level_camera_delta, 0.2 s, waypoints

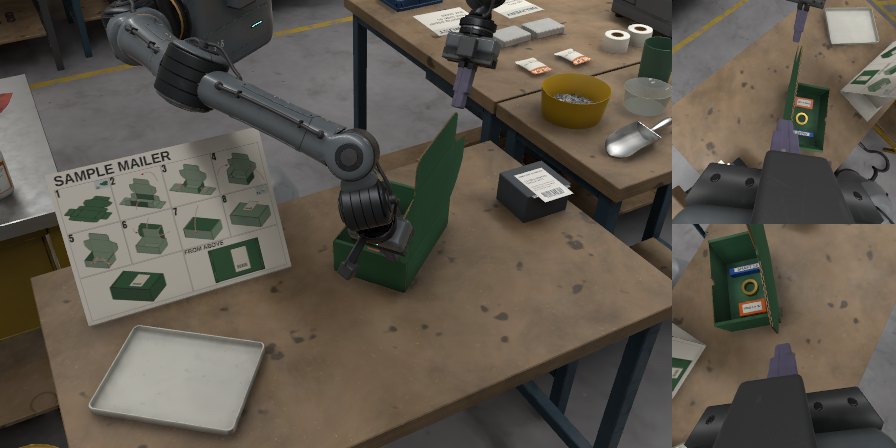R 81 813 971, 25 84 48, 89 0 -46, 0. L 219 655 1222, -24 84 -48, -89 0 46, 0. Base. Camera 1002, -1 61 79, 100 2 0

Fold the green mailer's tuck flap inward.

R500500500500500500501 L493516504499499501500 B500500500
